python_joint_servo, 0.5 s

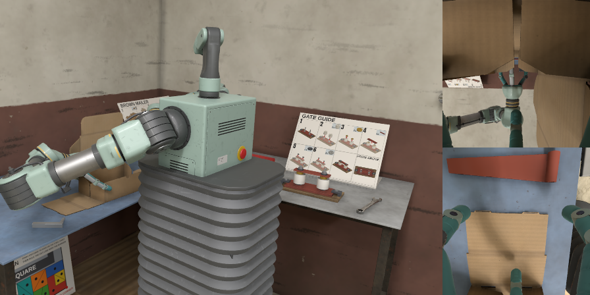R joints 96 45 -110 113 -126 98 66, 452 -256 44, 0 -15 -99, -89 46 -7, 130, tips 0 -73 147, 63 36 147, -64 36 146. L joints 53 49 -63 104 -75 55 44, 465 66 96, 1 -91 -41, 86 21 -46, 142, tips 0 94 138, 80 -46 140, -45 -26 152. Torso joints 336. Base. Camera -713 1006 590, 54 -80 -25, -82 -57 6
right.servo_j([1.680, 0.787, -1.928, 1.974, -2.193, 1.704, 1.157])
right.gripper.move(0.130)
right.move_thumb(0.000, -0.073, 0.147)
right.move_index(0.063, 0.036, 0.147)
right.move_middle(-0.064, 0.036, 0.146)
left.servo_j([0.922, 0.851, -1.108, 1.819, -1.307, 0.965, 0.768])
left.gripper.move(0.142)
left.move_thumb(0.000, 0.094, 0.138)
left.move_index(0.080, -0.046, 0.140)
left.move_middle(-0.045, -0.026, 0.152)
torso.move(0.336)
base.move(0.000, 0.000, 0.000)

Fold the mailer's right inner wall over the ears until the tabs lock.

right.servo_j([1.902, 0.746, -2.232, 1.922, -2.359, 1.924, 0.996])
right.move_index(0.063, 0.037, 0.147)
right.move_middle(-0.063, 0.037, 0.147)
left.servo_j([0.920, 0.850, -1.108, 1.816, -1.306, 0.965, 0.763])
left.gripper.move(0.128)
left.move_thumb(-0.005, 0.075, 0.146)
left.move_index(0.063, -0.021, 0.149)
